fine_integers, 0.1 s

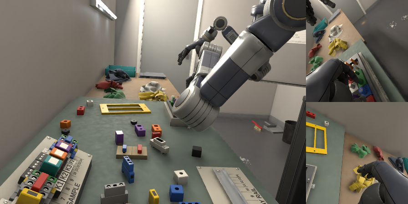R 382 -371 1074, 0 0 -100, 100 0 0, 96, tips 15 -12 123, 21 106 124, 4 106 125, -13 107 122, -28 104 102. L 294 -148 945, 0 0 -100, -42 91 0, 19, tips 15 -24 124, 16 -72 125, 7 -45 63, -10 -42 56, -22 -42 51. Base. Camera 183 762 1179, 31 -91 -28, -94 -34 8
38153,-37110,107426,-22190,-22189,-5,9600,1495,-1203,12306,2111,10564,12424,395,10632,12533,-1254,10667,12163,-2815,10435,10223,29430,-14758,94465,-6682,30652,-37,1901,1488,-2449,12396,1570,-7237,12514,654,-4462,6338,-992,-4169,5648,-2181,-4158,5129,0,0,0

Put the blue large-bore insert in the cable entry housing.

38147,-37101,107430,-22200,-22199,-4,9600,1492,-1200,12307,2113,10562,12425,393,10631,12533,-1256,10666,12164,-2816,10434,10224,29866,-14399,94780,-6884,30610,-24,2041,1494,-2187,12398,1570,-7472,12515,653,-4413,6484,-996,-4120,5736,-2146,-4159,5133,-16,-24,1
